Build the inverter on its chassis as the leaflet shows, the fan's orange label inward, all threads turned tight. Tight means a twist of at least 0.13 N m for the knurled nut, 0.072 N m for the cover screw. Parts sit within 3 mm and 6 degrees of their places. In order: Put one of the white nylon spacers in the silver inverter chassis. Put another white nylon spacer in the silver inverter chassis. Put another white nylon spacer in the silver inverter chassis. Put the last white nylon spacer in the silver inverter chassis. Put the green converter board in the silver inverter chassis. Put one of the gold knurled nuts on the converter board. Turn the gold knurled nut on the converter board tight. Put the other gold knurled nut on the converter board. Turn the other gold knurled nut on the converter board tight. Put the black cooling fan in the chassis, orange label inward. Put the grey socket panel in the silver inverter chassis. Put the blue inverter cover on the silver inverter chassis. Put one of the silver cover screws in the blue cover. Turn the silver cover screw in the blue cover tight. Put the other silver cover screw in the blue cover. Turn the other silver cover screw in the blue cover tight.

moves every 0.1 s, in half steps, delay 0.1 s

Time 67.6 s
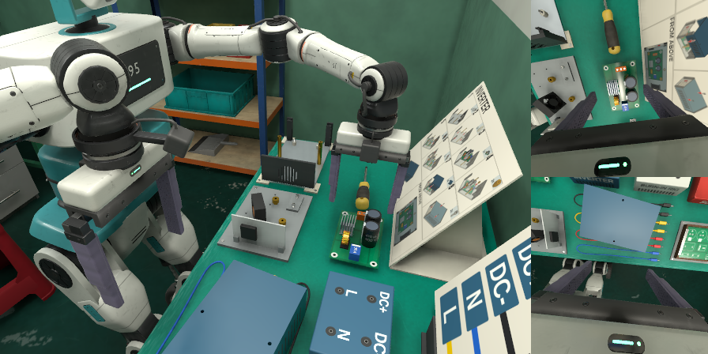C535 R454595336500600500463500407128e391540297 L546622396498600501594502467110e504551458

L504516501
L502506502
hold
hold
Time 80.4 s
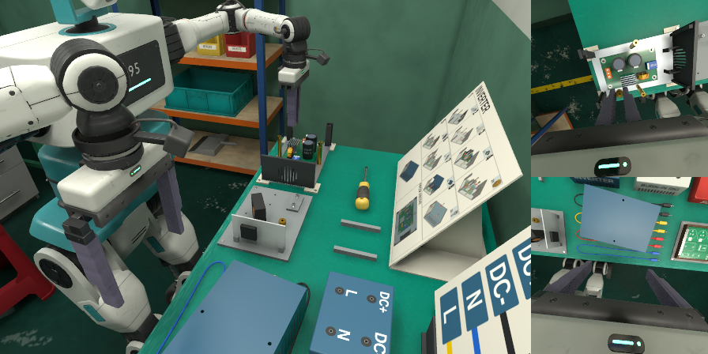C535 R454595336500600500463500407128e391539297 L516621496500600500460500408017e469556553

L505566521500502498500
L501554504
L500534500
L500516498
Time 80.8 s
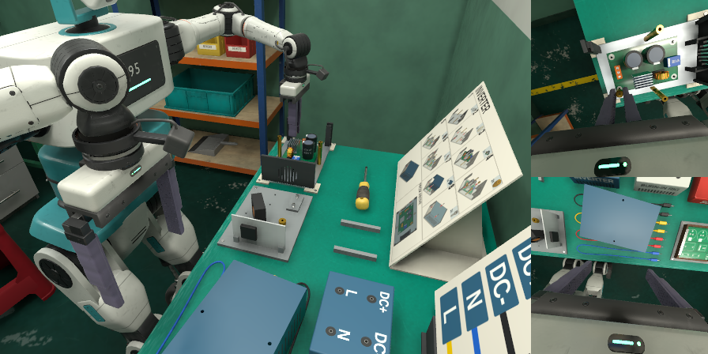C535 R454595336500600500463500407128e391539297 L517633501500600500459500409017e465558555

hold
hold
hold
L500502500
L500506500
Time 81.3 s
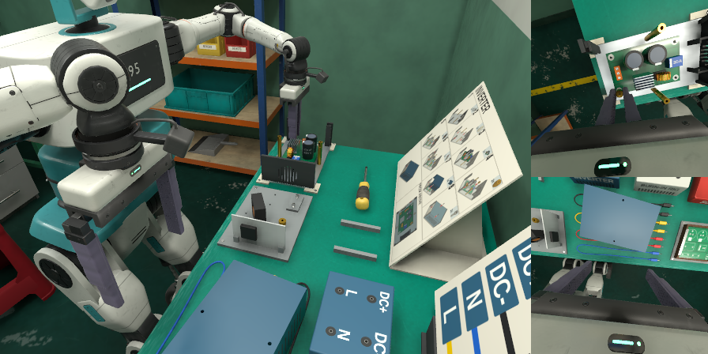C535 R454595336500600500463500407128e391539297 L517635501500600500459500409017e465558555

L500508502
L500510500
L500508500
hold
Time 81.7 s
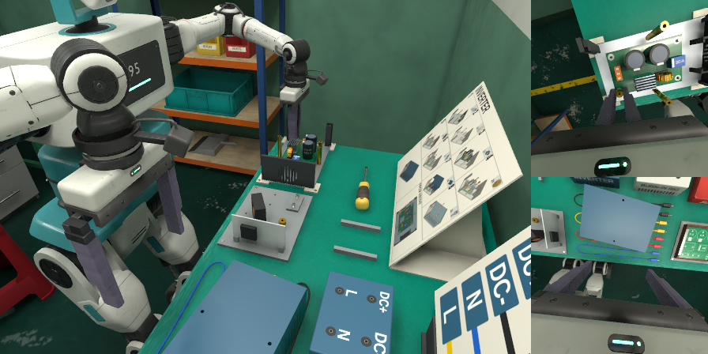C535 R454595336500600500463500407128e391539297 L517637501500600500459500409017e465558555

L500500500
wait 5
L500500500500544500500
L500500500500590500500
L500500500500606500500
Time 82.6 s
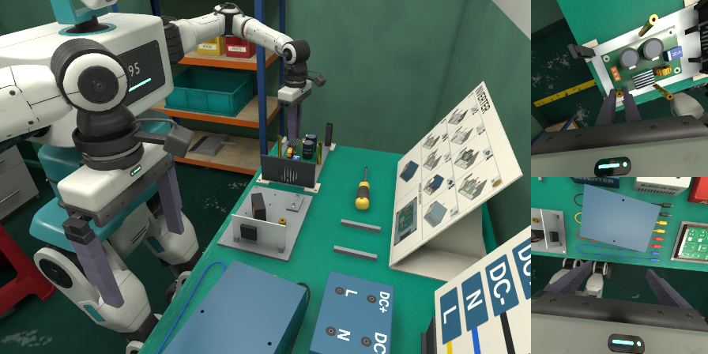C535 R454595336500600500463500407128e391539297 L517637501500600500439500420017e465558555

L500500500500608500500
L500500500500608500500
L500500500500608500500
L500500500500606500500
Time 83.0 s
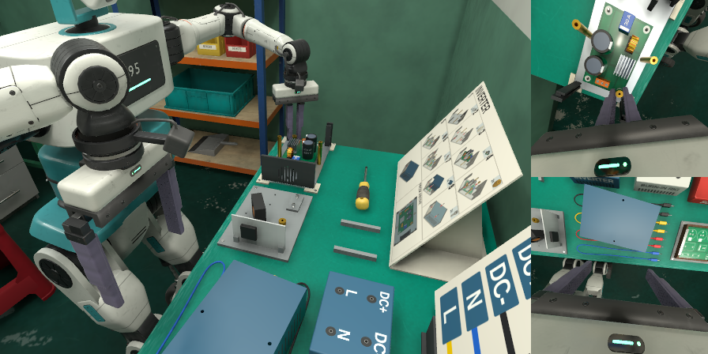C535 R454595336500600500463500407128e391539297 L517637501500600500401500489017e465558555

L500500500500602500500
L500500500500580500500
L500500500500548500510
L500504500500508500506
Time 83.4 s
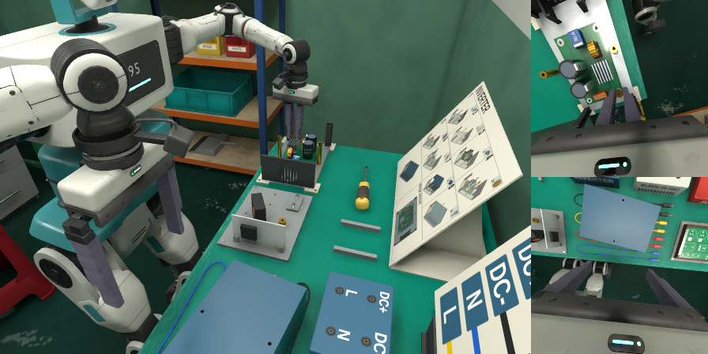C535 R454595336500600500463500407128e391539297 L517637501500600500415500553017e465558555

L500506500500472500500
L500506500500434500500
L500506500500406500500
L500500500500394500500
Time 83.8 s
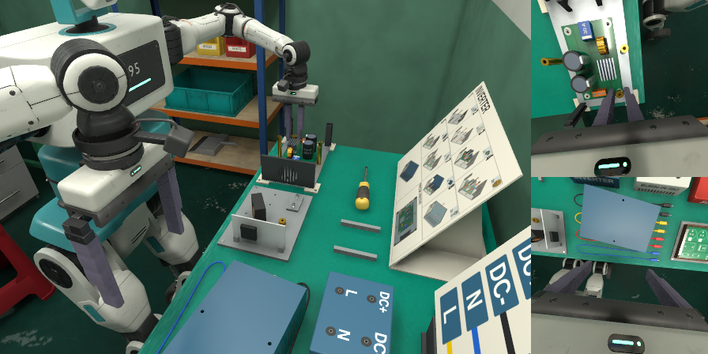C535 R454595336500600500463500407128e391539297 L517637501500600500403500525023e465558554

L500500500500392500500
L500500500500392500500
L500500500500394500500
L500500500500394500500
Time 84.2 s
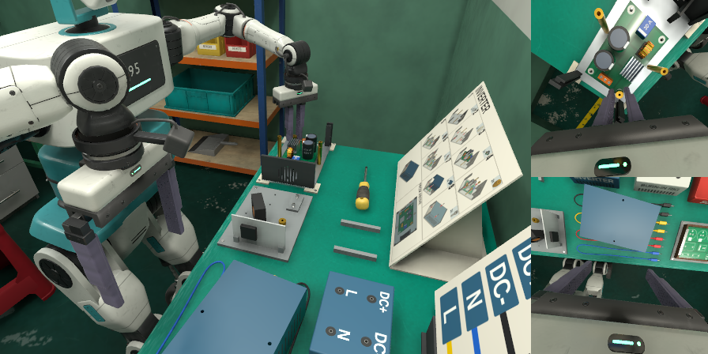C535 R454595336500600500463500407128e391539297 L517638501500600500416500446023e465558554

L500500500500398500486
L500500500500422500500
L500500500500452500500
L500500500500492500500
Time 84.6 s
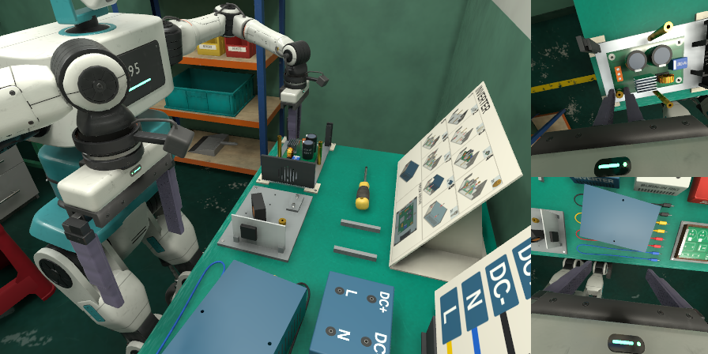C535 R454595336500600500463500407128e391539297 L517638501500600500466500406017e465558554

L500500500500528500500
L500500500500566500500
L500500500500594500500
L500500500500604500500
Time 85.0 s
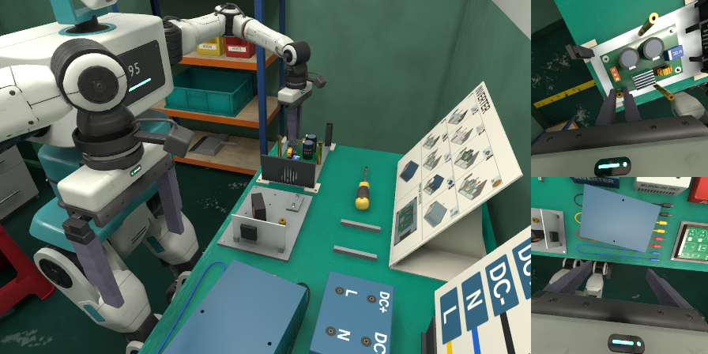C535 R454595336500600500463500407128e391539297 L517638501500600500439500421017e465558554

L500500500500606500500
L500500500500608500500
L500500500500608500500
L500500500500606500500
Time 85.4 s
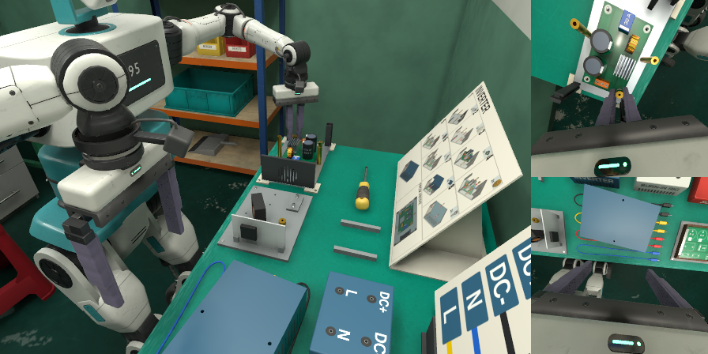C535 R454595336500600500463500407128e391539297 L517638501500600500401500490017e466558554

L500498500500602500500
L500498500500580500500
L500498500500548500510
L500498500500508500506
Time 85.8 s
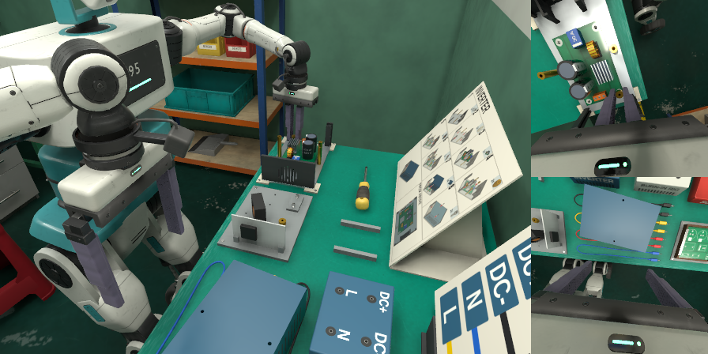C535 R454595336500600500463500407128e391539297 L517638501500600500415500553017e466558554

L500498500500472500500
L500498500500434500500
L500498500500406500500
L500500500500394500500
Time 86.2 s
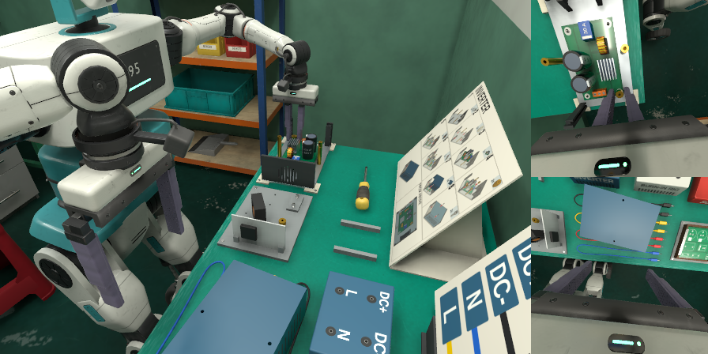C535 R454595336500600500463500407128e391539297 L517637501500600500403500524023e466558554

L500502500500392500500
L500502500500394500500
L500500500500394500500
L500500500500392500500
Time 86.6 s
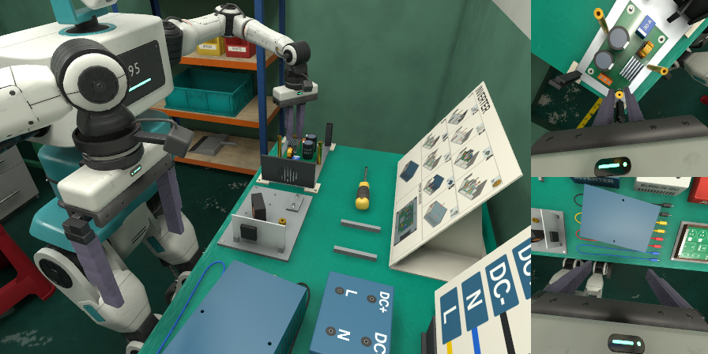C535 R454595336500600500463500407128e391539297 L517638501500600500415500447023e466558554

L500500500500398500486
L500500500500422500500
L500500500500452500500
L500500500500492500500
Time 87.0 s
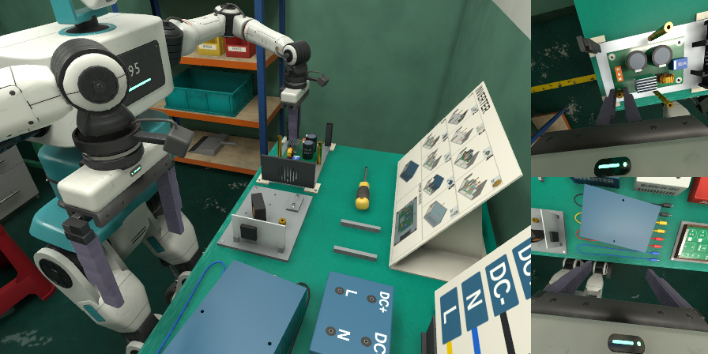C535 R454595336500600500463500407128e391539297 L517637501499600500466500406017e466558554

L500500500500528500500
L500500500500566498500
L500500500500594498500
L500500500500604500500
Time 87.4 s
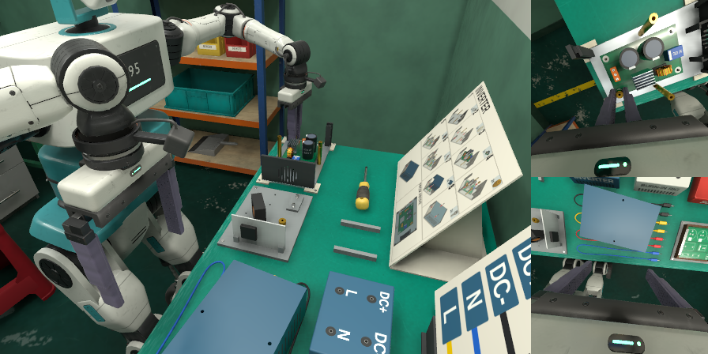C535 R454595336500600500463500407128e391539297 L517637501500600500439500421017e465558554

L500500500500606500500
L500500500500608500500
L500500500500608500500
L500500500500608500500
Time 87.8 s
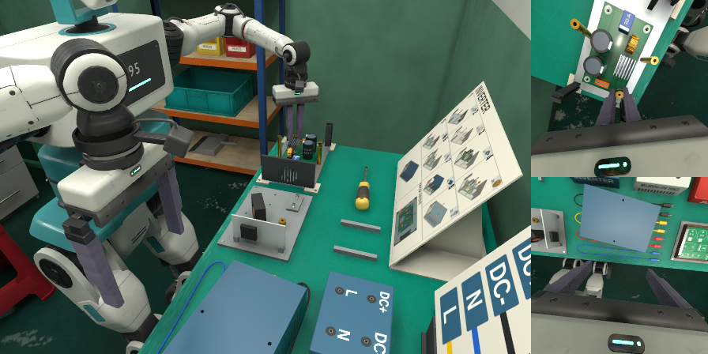C535 R454595336500600500463500407128e391539297 L517638501500600500401500490017e465558554

L500500500500602500500
L500500500500578500500
L500500500500548500510
L500500500500508500506
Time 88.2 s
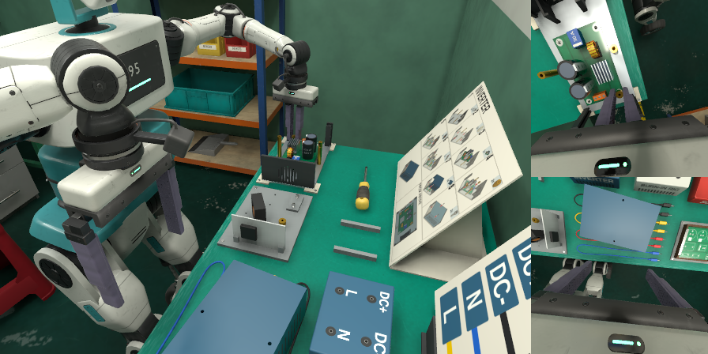C535 R454595336500600500463500407128e391539297 L517638501500600500415500553017e465558554

L500500500500472500500
L500500500500434500500
L500500500500406500500
L500500500500394500500
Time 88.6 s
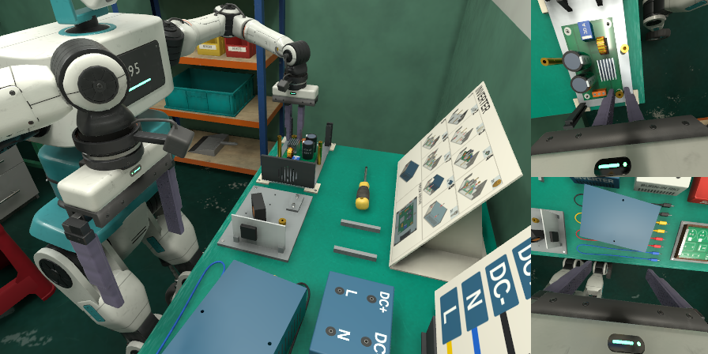C535 R454595336500600500463500407128e391539297 L517638501500600500403500524023e465558554

L500500500500394500500
L500500500500394500500
L500500500500392500500
L500500500500392500500
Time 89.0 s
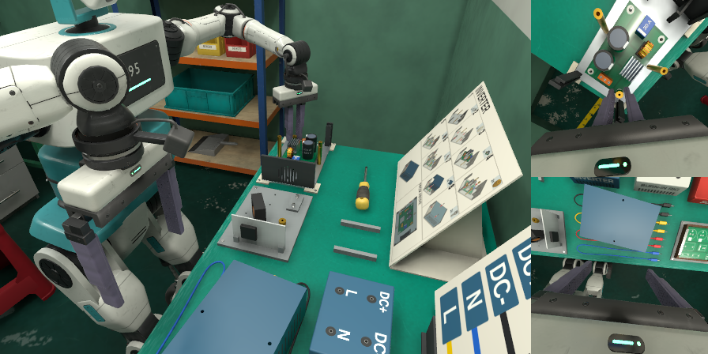C535 R454595336500600500463500407128e391539297 L517638501500600500415500447023e465558554

L500500500500398500486
L500500500500422500500
L500500500500450500500
L500500500500476500500
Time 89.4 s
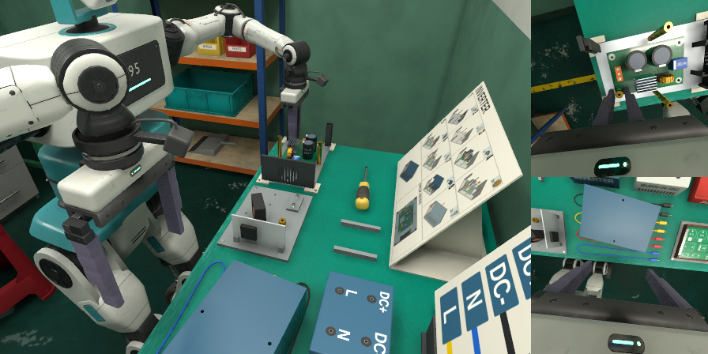C535 R454595336500600500463500407128e391539297 L517638501500600500466500406023e465558554

L500500500500492500500
hold
hold
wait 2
L500500500500540500500
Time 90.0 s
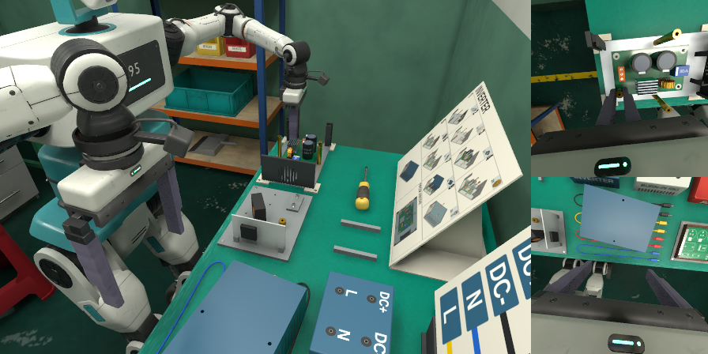C535 R454595336500600500463500407128e391539297 L517638501500600500473500404016e465558554

L500500500500580500500
L500500500500592500500
L500500500500592500500
L500500500500594500500
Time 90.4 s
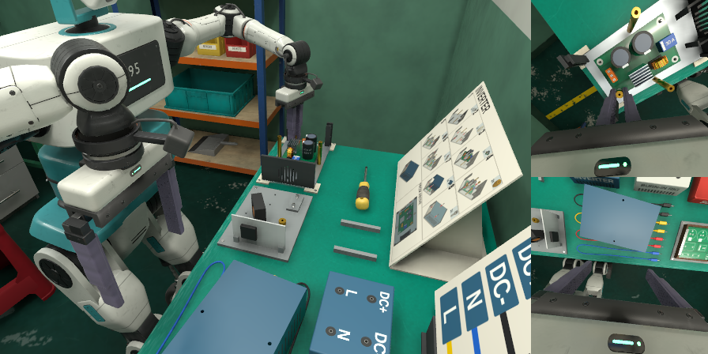C535 R454595336500600500463500407128e391539297 L517638501500600500426500433016e465558554

L500500500500594500500
L500500500500594500500
L500498500500594500500
L500498500500594500500
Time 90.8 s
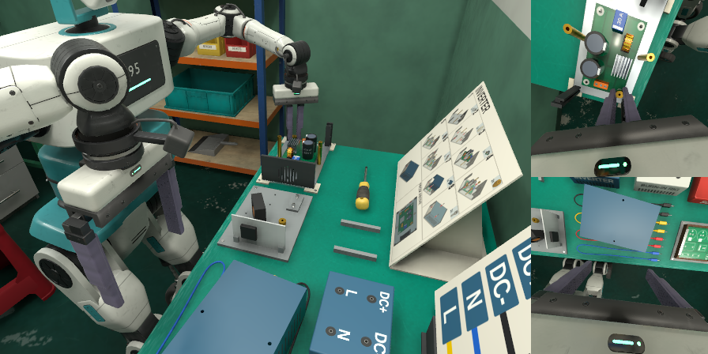C535 R454595336500600500463500407128e391539297 L517638501500600500400500497016e465559554

L500498500500590500500
L500498500498570500500
L500498500498544500510
L500498500500508500507
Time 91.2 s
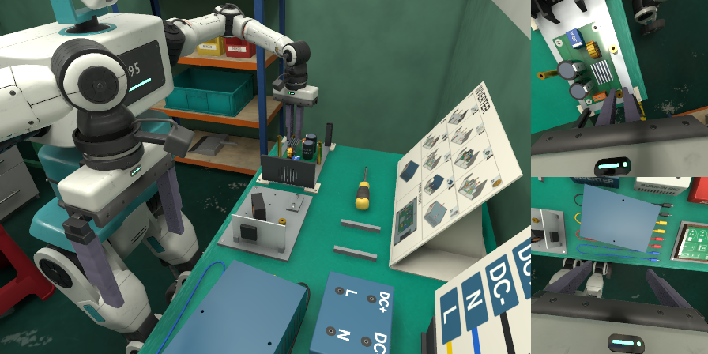C535 R454595336500600500463500407128e391539297 L517638501500600500415500553016e465559554

L500498500500472500500
L500500500500434500500
L500502500500406500500
L500500500500394500500
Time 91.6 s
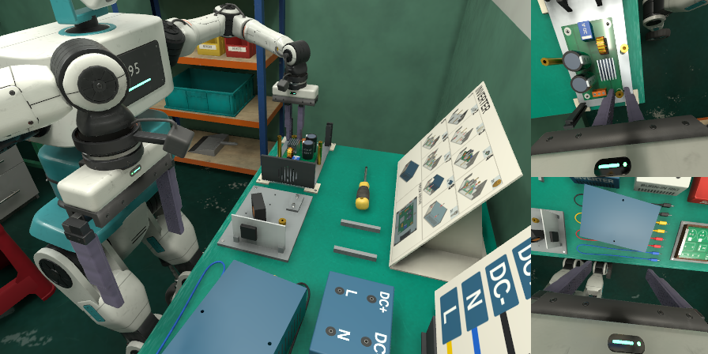C535 R454595336500600500463500407128e391539297 L517637501500600500403500525023e465558554

L498500500500392500500
L498500500500394500500
L500500500500394500500
L500500500500392500500
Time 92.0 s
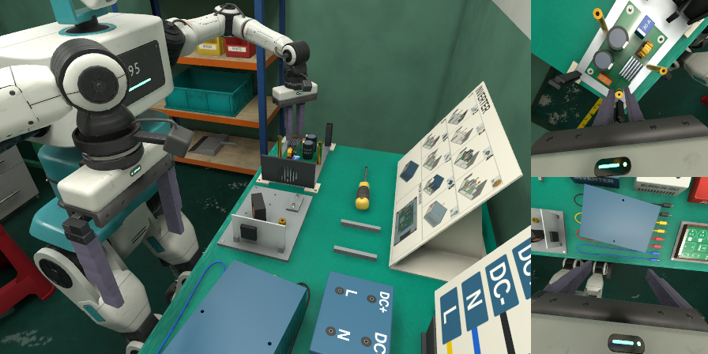C535 R454595336500600500463500407128e391539297 L517637501500600500415500447023e465558555

L500500500500398500486
L500500500500422500500
L500500500500452500500
L500500500500492500500
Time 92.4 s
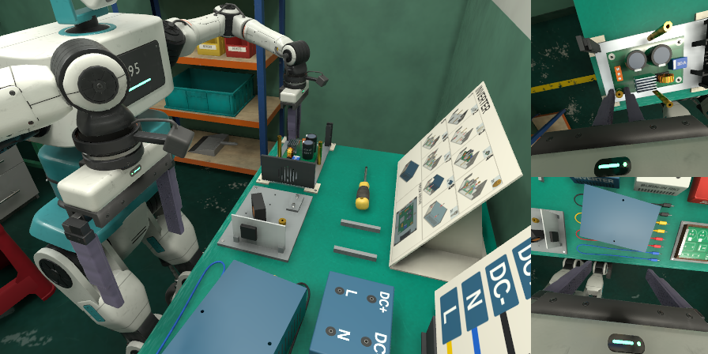C535 R454595336500600500463500407128e391539297 L517637501500600500466500406021e465558555

L500500500500528500500
L500500500500566500500
L500500500500594500500
L500500500500604500500
